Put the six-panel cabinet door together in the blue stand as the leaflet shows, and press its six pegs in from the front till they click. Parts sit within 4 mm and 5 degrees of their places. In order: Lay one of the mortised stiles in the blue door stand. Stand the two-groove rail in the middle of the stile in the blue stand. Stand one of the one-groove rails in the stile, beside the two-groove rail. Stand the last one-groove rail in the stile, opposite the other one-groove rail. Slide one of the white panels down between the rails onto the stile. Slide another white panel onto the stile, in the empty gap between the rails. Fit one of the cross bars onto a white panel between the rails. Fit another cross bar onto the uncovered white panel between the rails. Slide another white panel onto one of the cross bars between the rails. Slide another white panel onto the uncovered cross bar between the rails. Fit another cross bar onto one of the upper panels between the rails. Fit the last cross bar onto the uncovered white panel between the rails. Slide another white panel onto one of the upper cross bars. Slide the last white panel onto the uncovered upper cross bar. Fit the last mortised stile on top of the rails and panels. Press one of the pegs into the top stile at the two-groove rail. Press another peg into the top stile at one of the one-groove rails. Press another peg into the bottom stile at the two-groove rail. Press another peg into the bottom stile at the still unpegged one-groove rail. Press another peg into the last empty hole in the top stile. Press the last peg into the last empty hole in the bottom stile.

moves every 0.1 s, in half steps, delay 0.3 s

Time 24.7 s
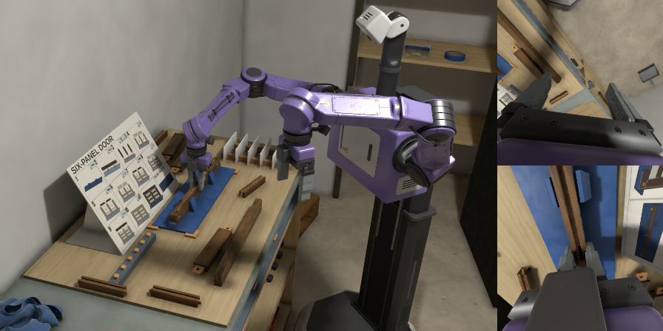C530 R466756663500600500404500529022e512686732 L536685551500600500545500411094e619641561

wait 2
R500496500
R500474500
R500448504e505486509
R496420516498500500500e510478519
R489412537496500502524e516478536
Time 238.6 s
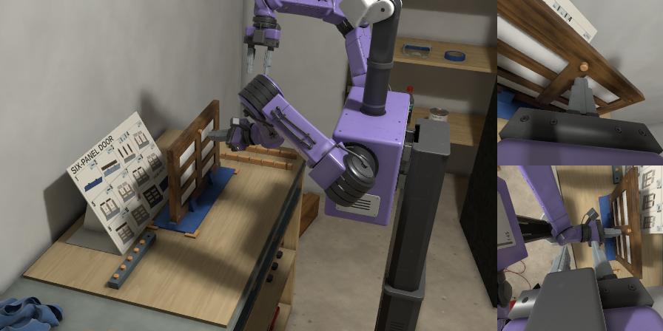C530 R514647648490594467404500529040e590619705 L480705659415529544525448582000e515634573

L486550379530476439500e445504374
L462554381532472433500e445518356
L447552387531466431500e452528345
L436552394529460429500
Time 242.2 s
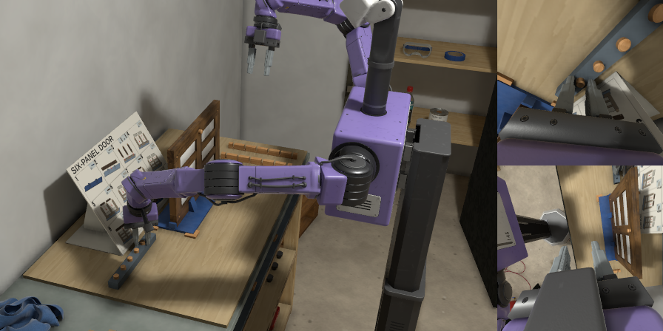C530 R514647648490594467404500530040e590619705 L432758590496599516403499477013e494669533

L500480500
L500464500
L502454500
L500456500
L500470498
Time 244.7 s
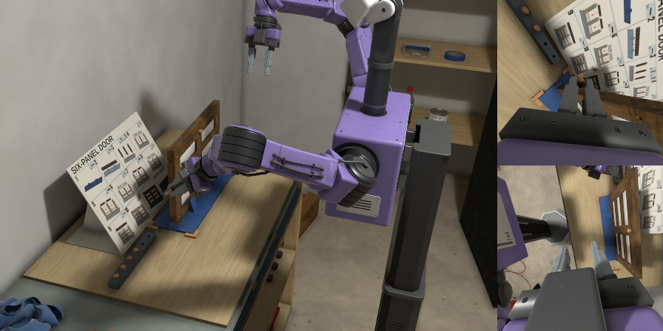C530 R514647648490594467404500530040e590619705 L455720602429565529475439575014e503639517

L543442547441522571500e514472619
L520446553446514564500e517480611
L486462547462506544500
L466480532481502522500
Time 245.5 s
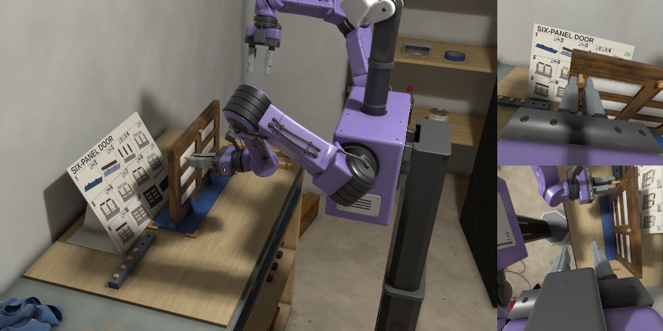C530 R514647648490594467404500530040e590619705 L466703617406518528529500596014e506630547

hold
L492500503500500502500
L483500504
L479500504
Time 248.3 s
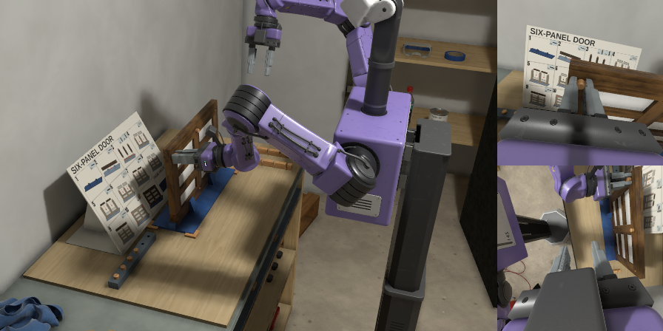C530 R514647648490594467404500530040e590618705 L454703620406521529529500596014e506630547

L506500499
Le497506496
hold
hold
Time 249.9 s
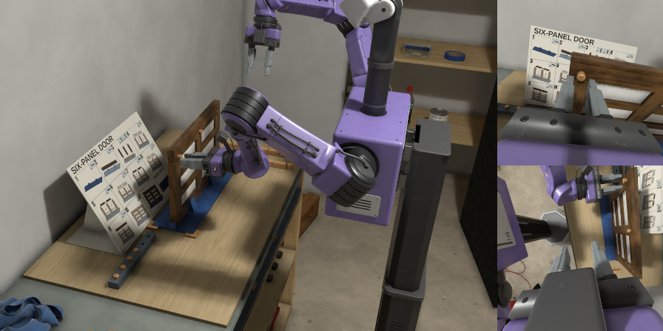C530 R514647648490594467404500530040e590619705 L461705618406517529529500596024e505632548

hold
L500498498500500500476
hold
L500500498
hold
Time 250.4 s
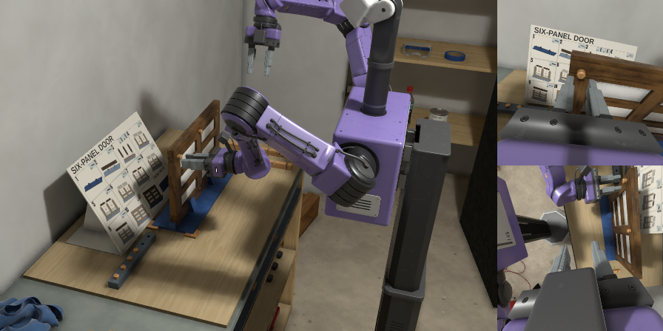C530 R514647648490594467404500530040e590619705 L462705618406517529529500596024e505632548

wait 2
L498500502
L492500503
L485500504
L481498506
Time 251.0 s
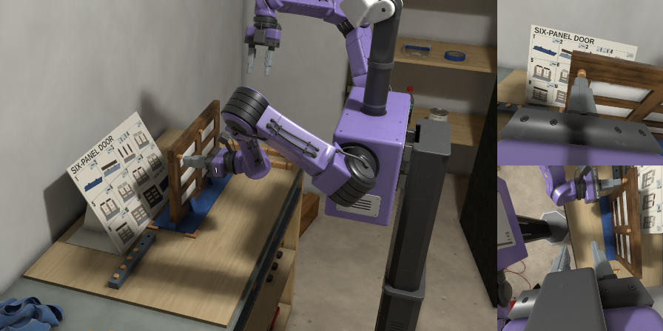C530 R514647648490594467404500530040e590619705 L462705618406517529529500596000e505632548

L481500506
L481500506
L481500506
L481500506
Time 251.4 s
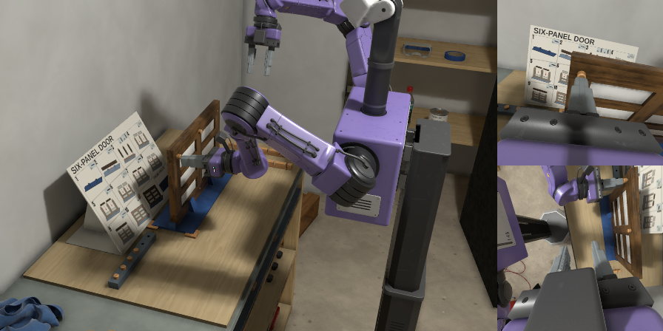C530 R514647648490594467404500530040e590619705 L459705618406517529529500596000e505632548

L479500506e495506495
L475500505
L477500505
hold
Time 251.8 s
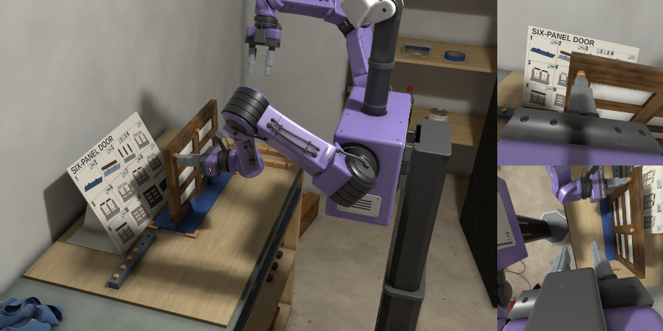C530 R515647648489594467404500530040e590619705 L457705619406517529529500596000e505632549

hold
hold
L502502498
L521502490
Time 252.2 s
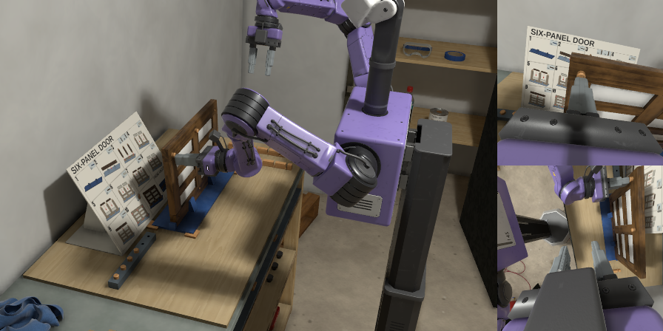C530 R515646647489594467404499530040e590619705 L455704620406517529529500596000e505633548

L540500487
L555500482
L571500478e500496496
L578498475e500500496
L571500476e500502500
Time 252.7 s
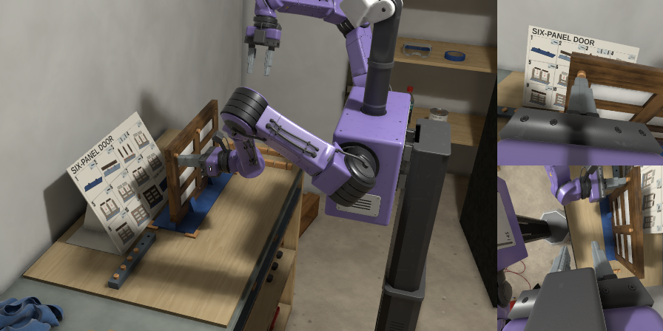C530 R514647648490594467404500530040e590619705 L458705619406517529529500596000e505632548

L557500481e502500504
L533500490
L515500496
hold
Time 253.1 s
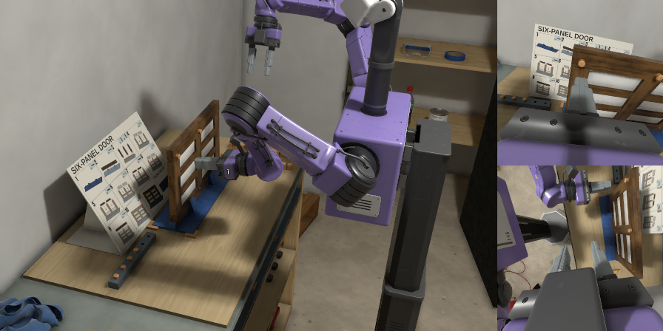C530 R514647648490594467404500530040e590619705 L472705615406517529529500596000e506631548

hold
hold
hold
hold
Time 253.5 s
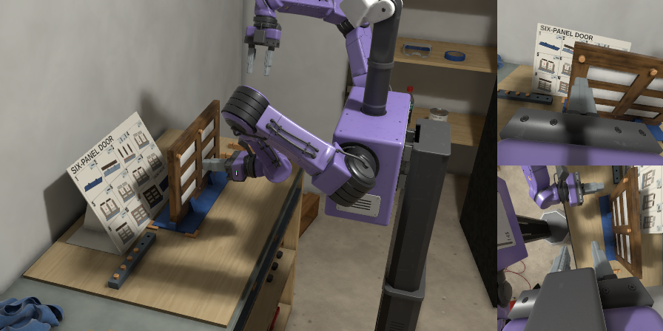C530 R514647648490594467404500530040e590619705 L476705613406517529529500596000e506631548

hold
hold
hold
B500500498
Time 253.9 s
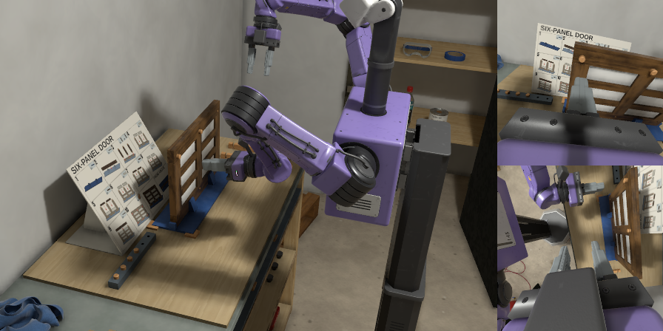C530 R514647648490594467404500530040e590619705 L476705613406517529529500596000e506631548

B500500490
B500500476
R502500502 L502500502 B500500460
B500500446
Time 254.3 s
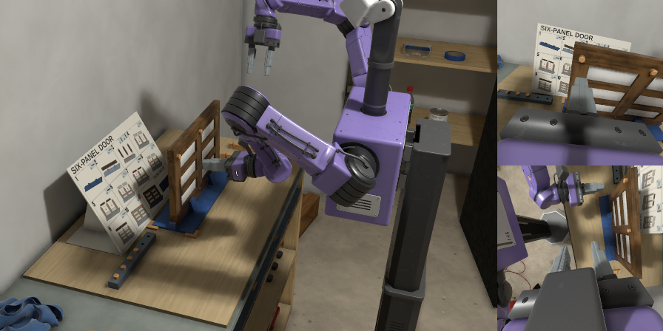C530 R514647648490594467404500530040e590619705 L476705614406517529529500596000e506631548

B500500435
R503500504 L503500504 B500500428
B500500424
B500500423
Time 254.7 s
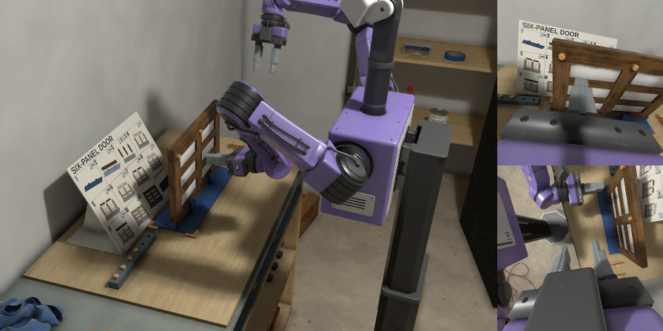C530 R520647656487594469408500539040e602619706 L479705626409517538539500592000e502631558

B500500426
B500500432
B500500442
B500500453
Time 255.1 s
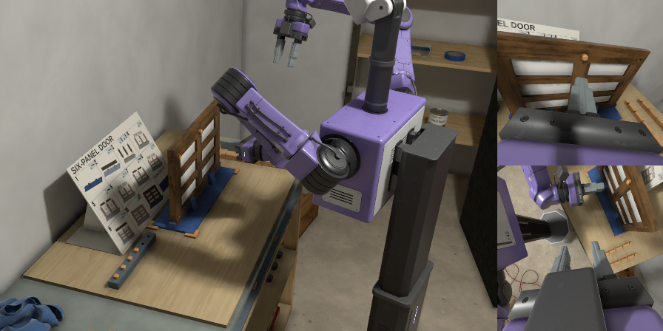C530 R536647672480594472418500557040e626619703 L490705651419517556557500582000e498631580

B500500468
R497500496 L496500498 B500500484
R495500495 L495500495
hold
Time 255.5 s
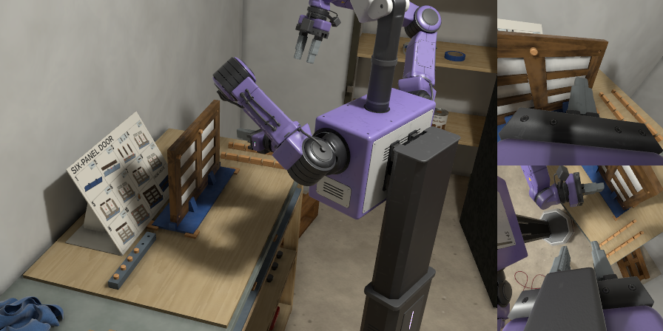C530 R552647682475594476429500571040e645619697 L502705670430517569570500571000e497631598

hold
hold
hold
L507476489498498500500
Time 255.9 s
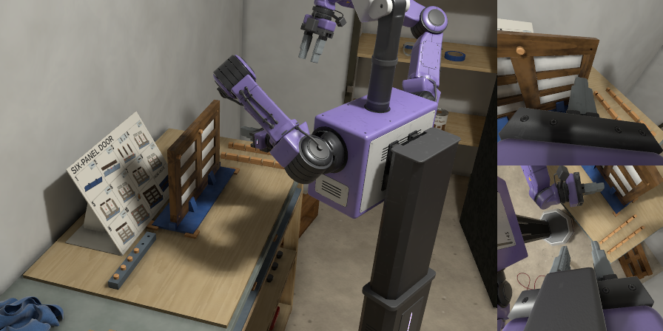C530 R554647683475594477431500573040e648619696 L504705672432517571572500569000e498631601

L509452473496492502500
L498426447488480503500e507446446
L479416425479468504500e507440428
L451420409471458503500e499442409
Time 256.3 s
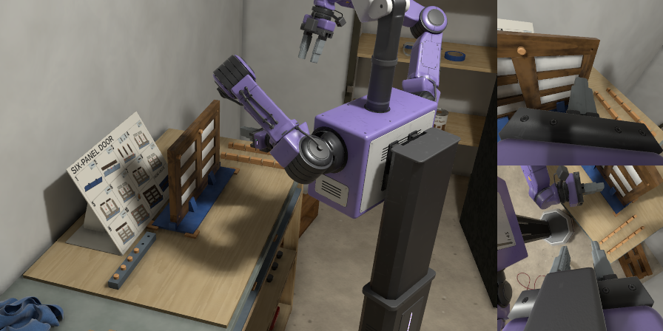C530 R554647683475594476431500573040e648619696 L504704672432517571572501569000e498631600

L427432403468452500530e496452403
L410450396464448496500e490466402
L407464390463446491500e489478406
L407478384461446485500e487488410
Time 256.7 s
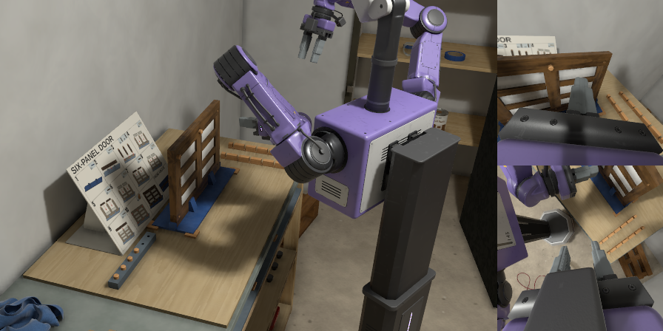C530 R554647683475594476431500573040e648619696 L501690660421523557560510579000e498620588

L410488382462446479500e486498414
L412500380463444473500e484508417
L414510379464444467500e483518423
L418520379467446460500e479526425
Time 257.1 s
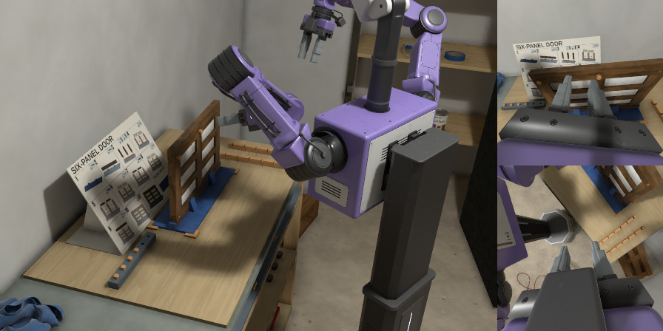C530 R553647683475594476431500573040e648619696 L485682640410536523534527590030e496616570

L424528380470448452500e478532429
L430538383474450447500e476540431
L435546385481450441500e474550434
L440556394492452437500
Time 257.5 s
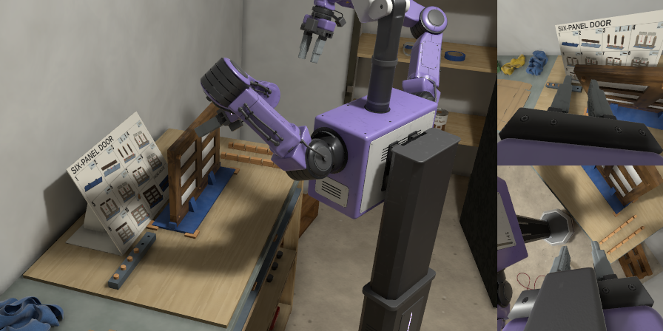C530 R554647683475594476431500573040e648619696 L470683619418554484511543590030e493619554

L445564403500454436500
L448574415510458435500
L451582426518460436500
L449592437528462439500
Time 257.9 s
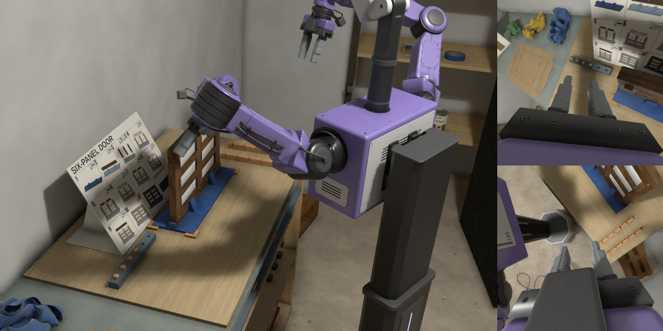C530 R554647683475594477431500573040e648619696 L458691598451575456502552586030e488628541

L448600449537464444500
L446608463544466453500
L445614475547468463500
L445618487546472473500
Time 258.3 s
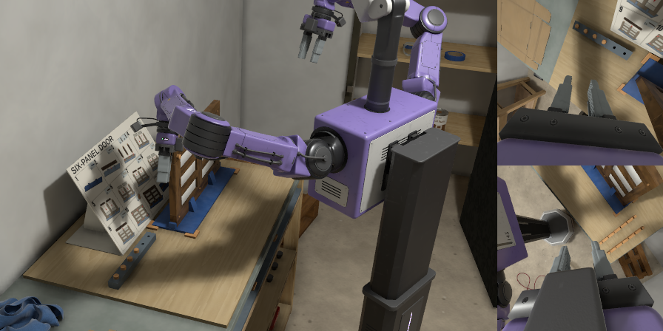C530 R554647683475594477431500573040e648619696 L449705584497591458499542591030e484642531

L448620496542476483500
L453620502533480490500
L461616503525486497500
L473596505514492500500
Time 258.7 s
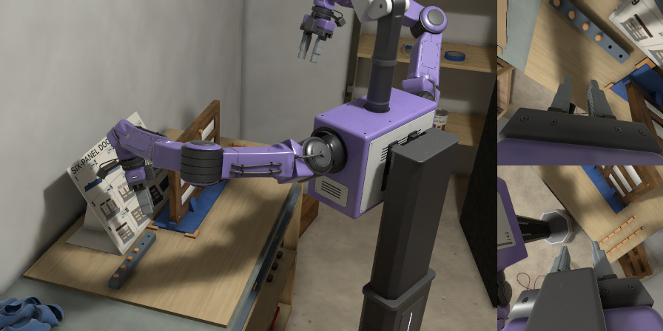C530 R553647683475594477431500573040e648619696 L439726579528595487487517598030e481656528

L485570504
L496538503504500502500
hold
hold
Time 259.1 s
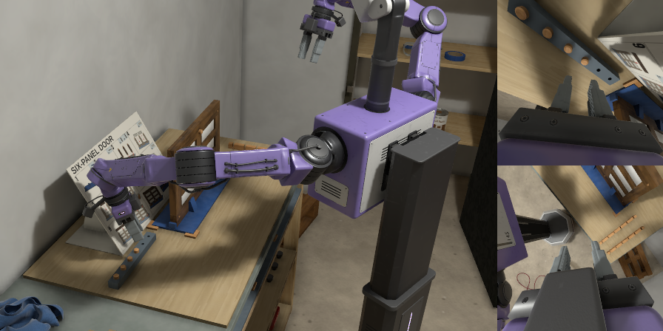C530 R553647683475594477431500573040e648619696 L432747579534594506478502598030e478661533

hold
L500500502
L500504502
L498514502
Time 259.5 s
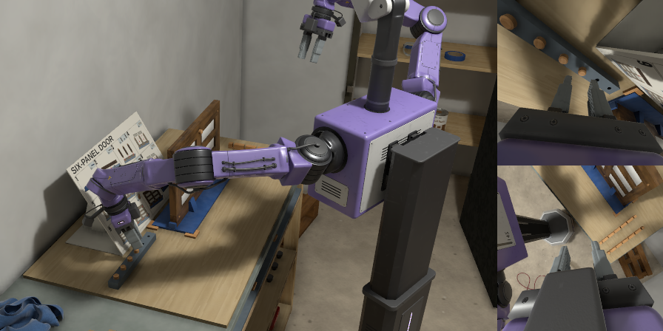C530 R554647683475594477431500573040e648619696 L431751579533594508478500598030e477662535

L498526500500498500500
L498532500
L498530500
L500518502
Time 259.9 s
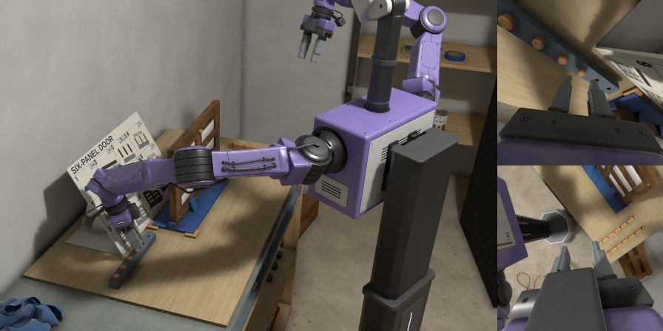C530 R553647683475594477431500573040e648619696 L431752579533594508478500598030e477662536

L500508500
hold
L500500498500500500470
hold
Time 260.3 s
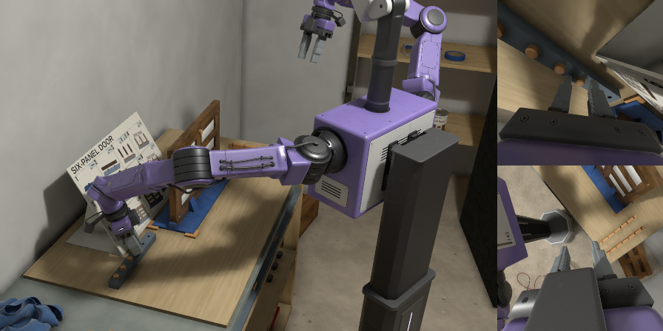C530 R553647683475594477431500573040e648619696 L431758579533594508477500597030e476664538

hold
hold
L500496502
L500480502e503500488
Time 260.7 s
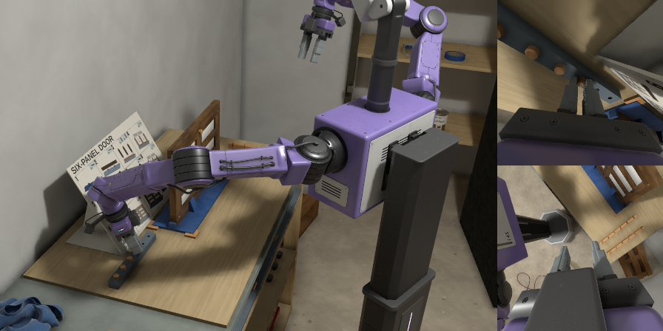C530 R554647683475594477431500573040e648619696 L431758579533594508477500597014e476664538

L500464500
L500454500
L502456500
L502472500
hold
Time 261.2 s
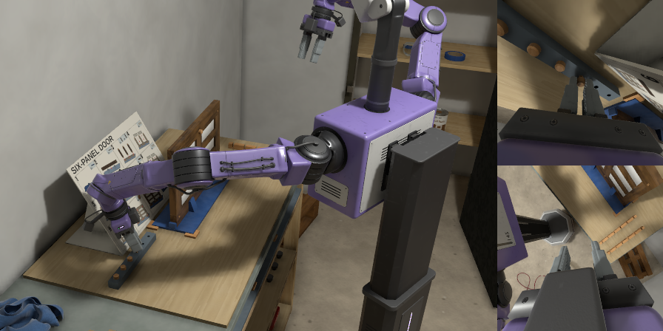C530 R553647683475594476431500573040e648619696 L430755579533594508477500597014e476664537

L500498500
hold
hold
L517478496498502500500
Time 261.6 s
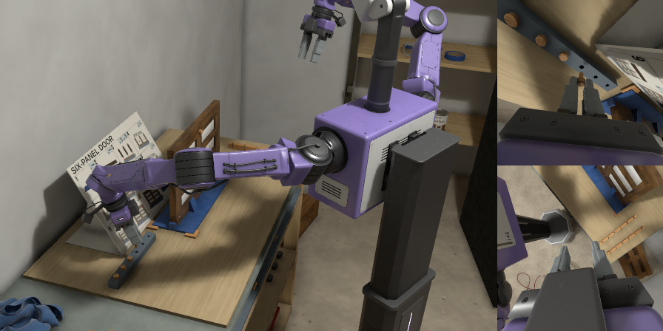C530 R554647683475594477431500573040e648619696 L431749579533594508477500597014e477662534

L537454492494504501500
L568434486482508502500
L593428479469512502500
L610430477455518507500
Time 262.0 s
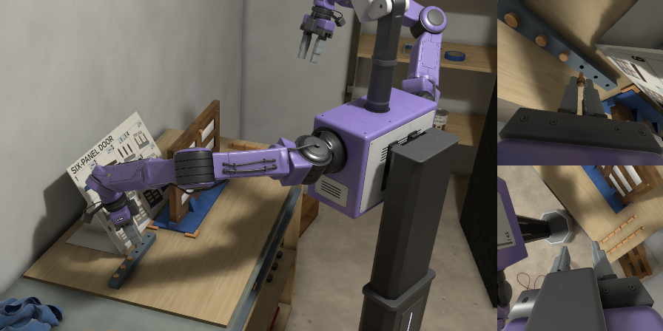C530 R553647683475594477431500573040e648619696 L431748579533594507477500597014e477662534

L618434478446522512500
L618442488439526519500
L617448500437530525500e486448535
L613454516438534533500
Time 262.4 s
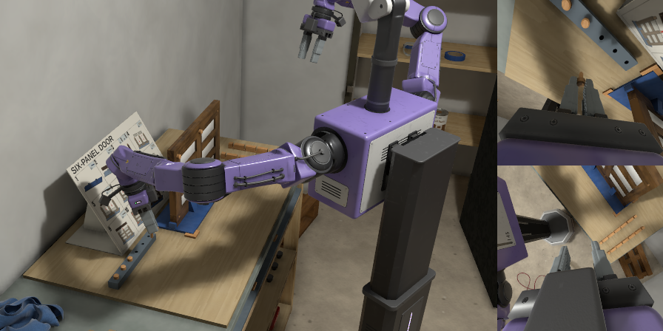C530 R554647683475594477431500573040e648619696 L446736576530595491483515597014e484663521

L607460531441536539500
L599468550448540546500
L591480567456542549500e492390715
L584492587468546550500
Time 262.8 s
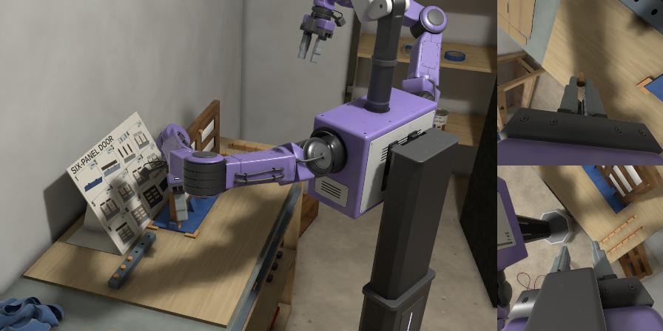C530 R553647683475594477431500573040e648618696 L467726576511587452495549587014e483656524

L577502600476548549500
L567512611486550549500
L558524618494550546500e588508706
L547536625503550541500e590534672
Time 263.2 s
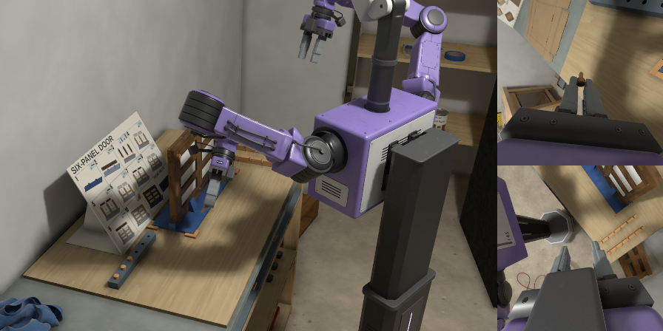C530 R554647683475594477431500573040e648618696 L483722587471566431497572570014e480635561

L537546629510550537500e589550644
L524554632516550532500e583562617
L512562632520550531500e567572593
L500570631523550525500
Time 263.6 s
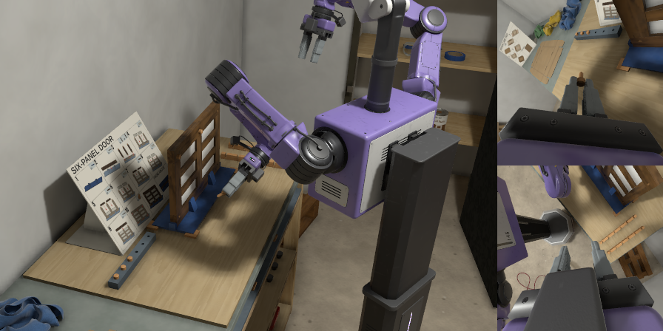C530 R554647683475594477431500573040e648619696 L494725608434547442496575566014e495634600

L489576628526552521500
L473582620530552518500
L460584610533550514500e490590513
L441578591529542510500e468584494
